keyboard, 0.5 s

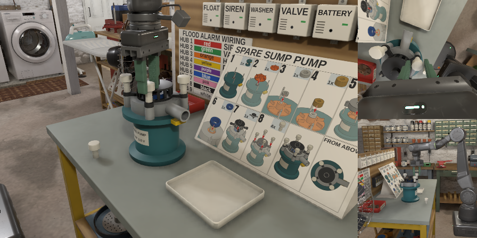R -69 184 596, 0 100 0, -46 0 -89, 36. Base. Camera 396, 0 41 91, 100 1 0

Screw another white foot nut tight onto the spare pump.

> w1 q59
